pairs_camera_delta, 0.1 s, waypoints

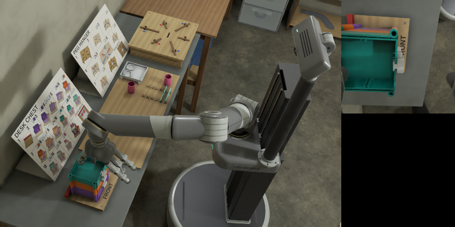R -272 213 1611, -7 64 77, 96 26 -13, 152, tips 0 -90 176, 30 123 158, 0 87 179, -30 119 162. Base. Camera 1608, 9 -63 -77

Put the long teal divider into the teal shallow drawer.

position x=+5 y=-19 z=-11 rotation rx=-0.1 ry=-0.6 rz=+0.4 grip=-33 thumb thumb_x=+0 thumb_y=+16 thumb_z=+0 index index_x=+0 index_y=+0 index_z=+0 middle middle_x=+0 middle_y=-20 middle_z=+0 ring ring_x=+0 ring_y=+6 ring_z=-6 | base forward=+0 left=+0 turn_left=+0.0
